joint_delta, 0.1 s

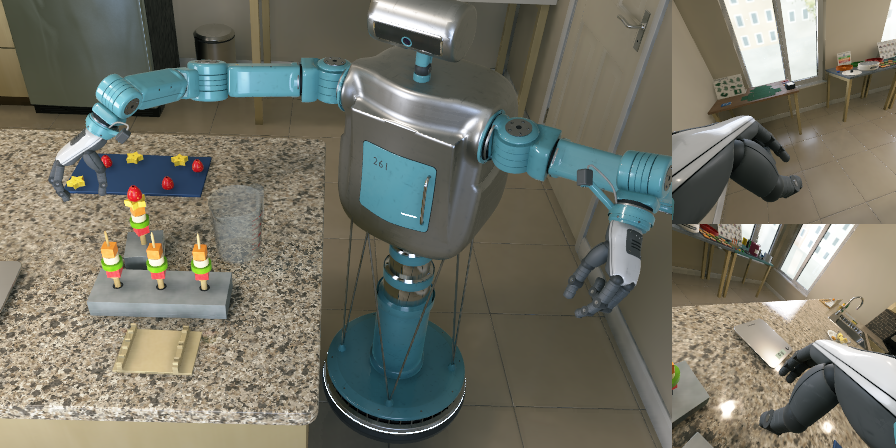R joints 100 49 -74 62 58 -77 53, 661 -454 183, 8 10 -99, 77 -64 0, 56, tips 15 11 125, 21 83 126, 4 83 126. L joints 84 95 -44 104 84 -77 63, 456 509 291, 34 -37 -87, -73 -68 0, 14, tips 15 -27 124, 15 -67 125, 7 -44 74. Torso joints 300. Base. Camera 1266 604 991, -65 -44 -62, -59 81 4

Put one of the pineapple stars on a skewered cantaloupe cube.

R472580523531542535407501t500500500i500500500m500500500 L500500500500499500500501t500500500i500501500m500500500 B500500500
